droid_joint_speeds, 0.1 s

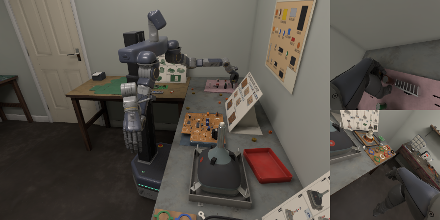R joints 96 37 -18 111 23 -109 -3, 201 -601 919, 0 0 -100, 50 -86 0, 96, tips 15 -12 123, 21 106 124, 4 106 125, -13 107 122, -28 104 102. L joints 72 68 -75 51 44 -55 35, 516 658 786, 0 0 -100, -63 -78 0, 22, tips 15 -21 124, 15 -73 125, 6 -43 74, -10 -40 66, -22 -39 59. Torso joints 497. Base. Camera 607 -1210 1443, -36 81 -46, 93 37 -6

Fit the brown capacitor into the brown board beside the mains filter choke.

[0.00, 0.00, 0.00, 0.00, 0.00, 0.00, 0.00, 0.00, 0.000, 0.000, 0.000, 0.000, 0.000, 0.000, 0.000, 0.000, 0.000, 0.000, 0.000, 0.000, 0.000, 0.000, 0.000, 0.00, 0.00, 0.00, 0.00, 0.00, 0.00, 0.00, 0.77, 0.000, 0.000, 0.000, 0.000, 0.000, 0.000, 0.000, 0.000, 0.000, 0.000, 0.000, 0.000, 0.000, 0.000, 0.000, 0.000, 0.000, 0.000, 0.00]
